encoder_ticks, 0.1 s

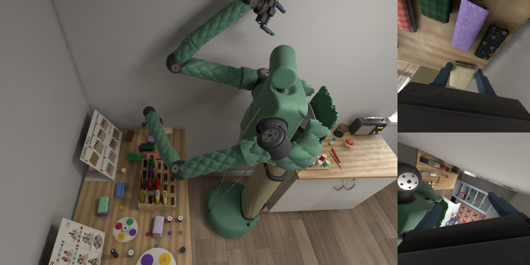R joints 95 -5 2 133 10 75 54, 113 -291 965, -82 -22 -52, -30 -60 74, 110. L joints 53 5 -69 74 70 -98 78, 714 -188 115, -35 -9 -93, 26 -96 0, 55. Torso joints 901. Base. Camera 485 950 1462, -3 -65 -76, -99 -7 10
3124,1996,2076,3558,2167,2901,2657,110,2647,2106,1259,2893,2846,936,2937,55,901,0,0,2048

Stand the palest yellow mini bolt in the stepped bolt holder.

3123,1996,2077,3558,2168,2902,2658,110,2625,2174,1256,3037,2827,920,3000,45,901,0,0,2048
